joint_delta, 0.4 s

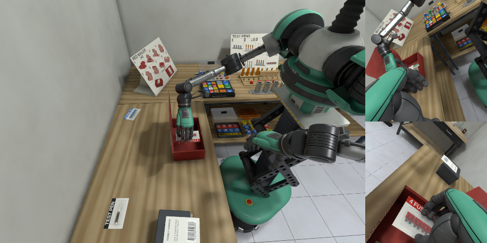R joints 56 13 -58 64 79 -69 -56, 515 42 105, 0 1 -100, -1 100 1, 35, tips 14 17 124, 21 67 125, 3 67 125, -13 64 122, -28 62 109. L joints 95 105 -97 133 116 -64 -54, 290 279 247, -1 0 -100, -27 96 1, 65, tips 14 -7 124, 21 -86 125, 4 -87 125, -12 -87 122, -27 -89 109. Torso joints 342. Base. Camera 565 583 713, -3 -72 -69, -100 5 -1

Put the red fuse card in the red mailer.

R478467500411500535428485t502514498i499492498m500495498r500499500l500500500 L500500500500500500500501t500500500i500500500m500500500r500500500l500500500 B500500500
